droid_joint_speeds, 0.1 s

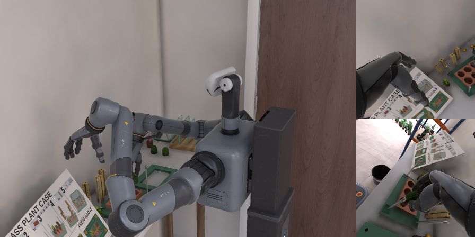R joints 52 38 -42 122 79 -80 -9, 443 52 124, 0 -1 -100, 0 100 -1, 26, tips 17 26 123, 26 69 125, 6 67 124, -14 43 57. L joints 24 85 20 133 88 -99 48, 449 300 332, 0 0 -100, -100 0 0, 96, tips 17 13 122, 29 -106 123, 6 -107 125, -18 -107 121. Torso joints 575. Camera -451 1290 1015, 44 -81 -39, -88 -47 -3

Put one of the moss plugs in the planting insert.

[-0.15, -0.02, -0.17, -0.04, -0.19, 0.15, -0.10, 0.89, 0.000, 0.000, 0.000, 0.000, 0.000, 0.000, 0.000, 0.000, 0.000, 0.000, 0.000, 0.000, -0.02, -0.02, 0.02, 0.00, -0.01, -0.01, -0.01, 0.00, 0.000, 0.000, 0.000, 0.000, 0.000, 0.000, 0.000, 0.000, 0.000, 0.000, 0.000, 0.000, 0.000]
